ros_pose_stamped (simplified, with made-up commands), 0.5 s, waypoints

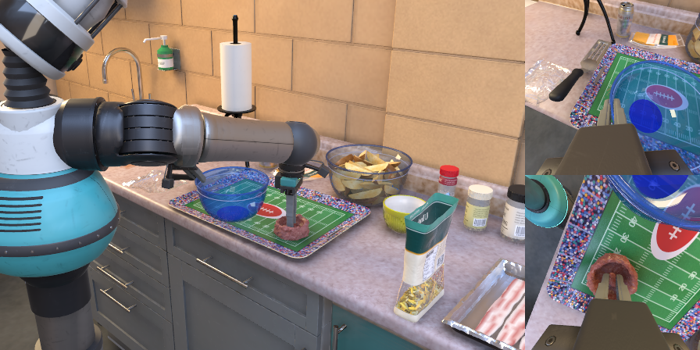R 411 -455 36, -1 -1 -100, 94 -35 0, 12. L 562 -207 104, 64 -32 -70, -34 -93 11, 5. Camera -777 -331 650, 93 -4 -37, -4 -100 0
right_pose: {position: {x: 0.4114, y: -0.4550, z: 0.0360}, orientation: {x: 0.822, y: 0.569, z: -0.004, w: 0.000}}
right_gripper: {position: 0.0121}
left_pose: {position: {x: 0.5623, y: -0.2072, z: 0.1038}, orientation: {x: 0.911, y: -0.137, z: 0.370, w: 0.118}}
left_gripper: {position: 0.0047}

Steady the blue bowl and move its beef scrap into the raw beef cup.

right_pose: {position: {x: 0.4116, y: -0.4548, z: 0.0356}, orientation: {x: 0.822, y: 0.570, z: -0.004, w: 0.001}}
right_gripper: {position: 0.0253}
left_pose: {position: {x: 0.5623, y: -0.2073, z: 0.1028}, orientation: {x: 0.912, y: -0.139, z: 0.370, w: 0.114}}
left_gripper: {position: 0.0398}
